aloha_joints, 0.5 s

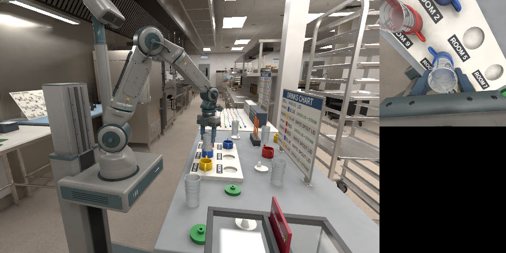R joints -20 18 22 116 -9 48 -16, 391 274 111, -1 0 -100, 90 -45 -1, 52. Torso joints 499. Base. Camera 537 -639 422, -25 93 -26, 97 25 0
[-0.358, 0.314, 0.388, 2.016, -0.150, 0.844, -0.280, 0.47, 0.499, 0.000, 0.000, 0.000]

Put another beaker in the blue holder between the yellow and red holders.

[-0.364, 0.341, 0.380, 2.036, -0.167, 0.799, -0.268, 0.44, 0.499, 0.000, 0.000, 0.000]
